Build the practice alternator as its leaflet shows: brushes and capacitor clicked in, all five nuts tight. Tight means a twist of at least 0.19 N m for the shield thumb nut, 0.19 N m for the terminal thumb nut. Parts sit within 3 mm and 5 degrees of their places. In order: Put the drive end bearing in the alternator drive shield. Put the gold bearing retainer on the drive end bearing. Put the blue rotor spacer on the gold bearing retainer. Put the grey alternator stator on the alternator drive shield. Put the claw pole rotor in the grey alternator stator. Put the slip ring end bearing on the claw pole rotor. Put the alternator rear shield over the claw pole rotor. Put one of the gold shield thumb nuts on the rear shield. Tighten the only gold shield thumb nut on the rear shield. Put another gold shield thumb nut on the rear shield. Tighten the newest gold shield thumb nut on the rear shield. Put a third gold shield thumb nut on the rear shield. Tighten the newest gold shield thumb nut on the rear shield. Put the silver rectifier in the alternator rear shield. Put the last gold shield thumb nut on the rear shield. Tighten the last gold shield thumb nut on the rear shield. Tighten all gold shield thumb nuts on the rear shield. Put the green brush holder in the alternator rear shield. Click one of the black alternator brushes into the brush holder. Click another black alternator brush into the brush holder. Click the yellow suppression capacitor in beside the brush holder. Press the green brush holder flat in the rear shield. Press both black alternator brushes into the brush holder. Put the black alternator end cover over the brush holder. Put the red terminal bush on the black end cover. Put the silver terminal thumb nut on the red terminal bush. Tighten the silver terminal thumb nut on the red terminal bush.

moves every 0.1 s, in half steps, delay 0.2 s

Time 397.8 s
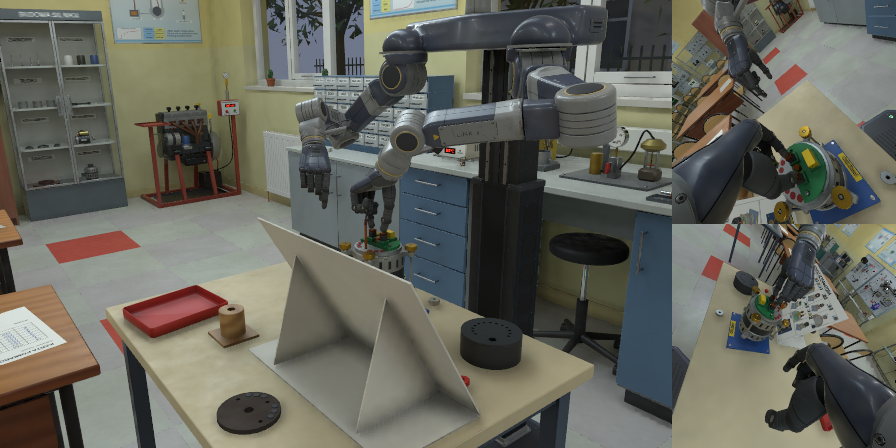C516 R488583586499600500510500400042t515508624i515585625m507543574r490540566l478540560e502552684 L519584534500600500559500419013t515472625i515433625m506456574r490460566l479461559e601523478

L502464502e494474497
L504470502e496476498
L502482500e496488500
Le500502500
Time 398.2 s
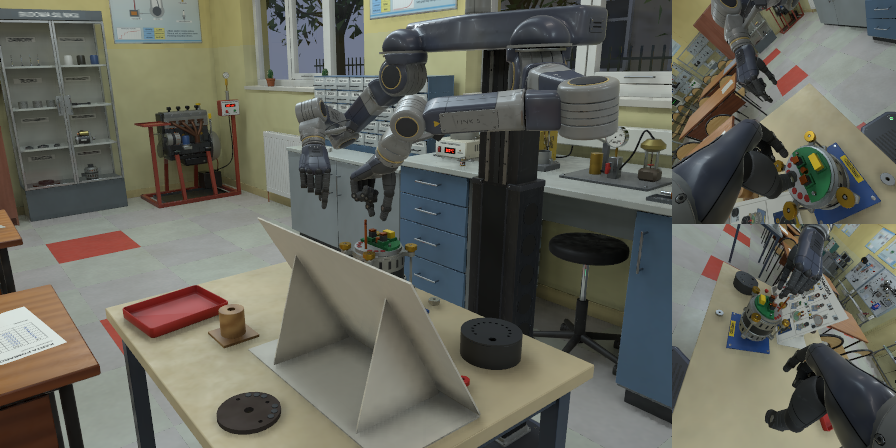C516 R488583586499600500510500400042t515508624i515585625m507543574r490540566l478540560e502552684 L519577534500600500559500419012t515472625i515434625m506456574r490460566l479461559e601520478

L502498500
hold
hold
hold
